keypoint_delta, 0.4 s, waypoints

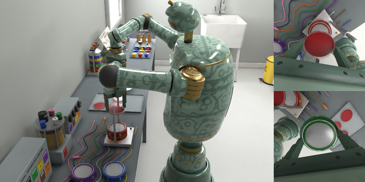R -120 614 1453, -1 100 -1, -77 0 64, 96. L -116 723 1247, 0 100 -3, 87 1 50, 86. Base. Camera 920, 0 45 89, 100 1 0

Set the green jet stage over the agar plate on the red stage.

R500499500494501505507501494 L502581499496500499503500505 B500500500
